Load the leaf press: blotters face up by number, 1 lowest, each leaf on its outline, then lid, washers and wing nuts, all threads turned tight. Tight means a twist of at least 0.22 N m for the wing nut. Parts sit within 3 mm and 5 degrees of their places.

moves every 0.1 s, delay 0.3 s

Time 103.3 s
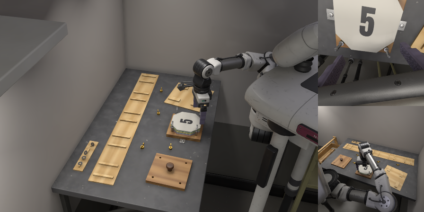C537 R548729535500600500484500599110e626687578

R472500445500485500460e434483489
R473502445499485500469e431492486
R473505445499485500500e426505483
R472507445499485501500e429505477
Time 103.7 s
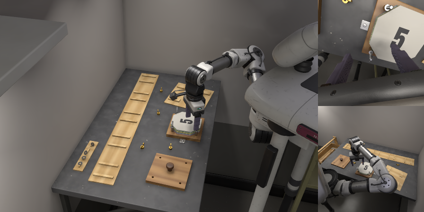C537 R538727516500600501466499594071e603679577

R473508446499485501500e438499470
R475507449500486501500e444500467
R477506454500488500500e446514469
R482505466499491500500e460517476
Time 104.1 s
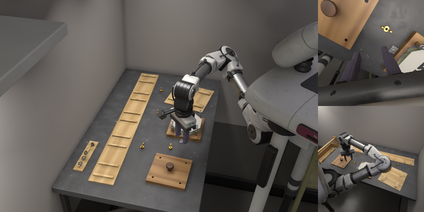C537 R526729492500600500446500584040e573678569

R488504478499494500500
R495501490
R498500497500499501500
hold
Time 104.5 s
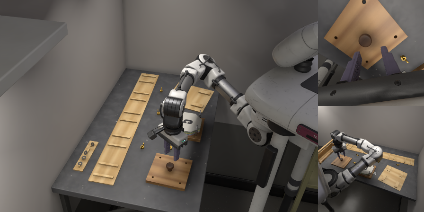C537 R518731474501600501433500574040e551681556

R500500500
R501501500
R501510499
R501519498500499500500
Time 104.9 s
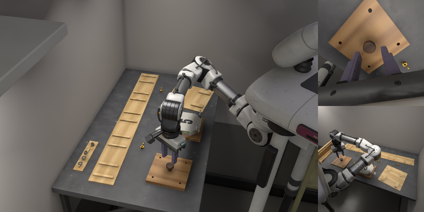C537 R515732470500600500430500571040e548682554

R501522498
R500519500
R500517500
R500515500500500500460
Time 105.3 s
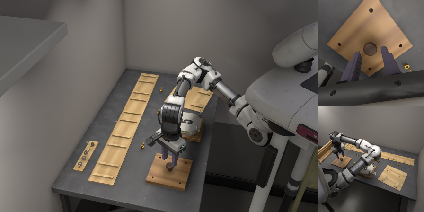C537 R516736469500600500429500571040e547684554

R500509500
hold
R500500500
hold
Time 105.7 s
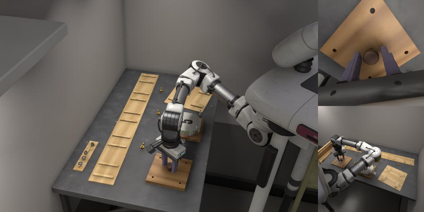C537 R516744469500600500429500571040e546688555

hold
R500498500
R500488500e503491500
R500474501
R501459504500502500500
R503451507500505500500
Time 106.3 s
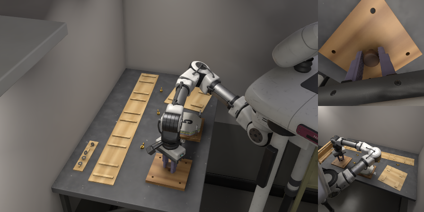C537 R516744469500600500429500571029e546688555

R505461514500510500500
R507477522500515500500e524487515
R510491534500522500500e535490523
R513497544500529500500
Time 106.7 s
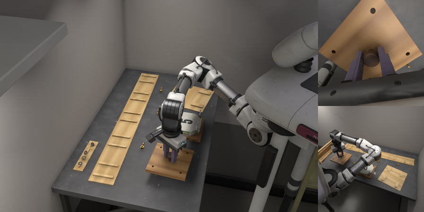C537 R516729471500600500432500573029e549681555

R515499550500533500500
R515500552500535500500
R515500552500535500500e557498522
R516500552500535499500e558497517
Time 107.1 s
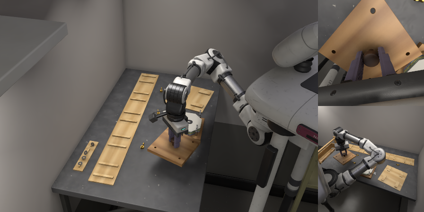C537 R520723482500600500453500588029e563677564

R516499553500535499500e557498513
R515499553501535500500e555499509
R515499550501534500500e551499504
R513500545500531500500e544500501
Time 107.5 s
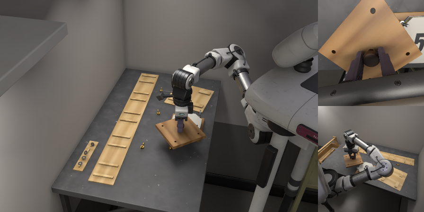C537 R526723504499600500503500600029e588677574

R510499534500523500500e532499499
R506499522501514500500
R503499511501507500500
R501500505500503500500
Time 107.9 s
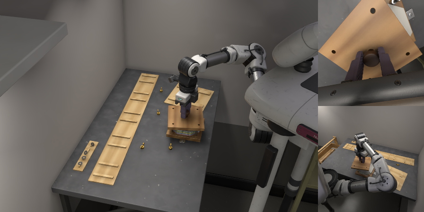C537 R533723527500600500552500585029e610677576

hold
hold
hold
R500500499
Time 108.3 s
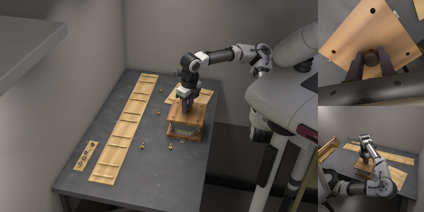C537 R535723535500600500568500573029e616677576

R500502500
R500505500500499500500
R500505500
R500505500
R500505500
